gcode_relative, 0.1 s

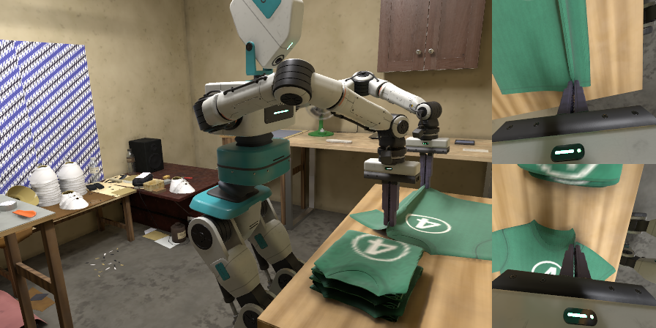R 525 -88 823, 4 0 -100, -99 11 -4, 4. L 567 289 824, 4 0 -100, -99 11 -4, 3. Base. Camera 684 -1008 1212, -55 80 -24, 83 55 -4

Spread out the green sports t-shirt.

T1 G91 G1 X2.9 Y-0.7 Z8.2 A0.0 B-0.7 C0.2 S3.8
T2 G91 G1 X1.2 Y0.0 Z8.6 A-0.1 B-0.6 C0.2 S3.9
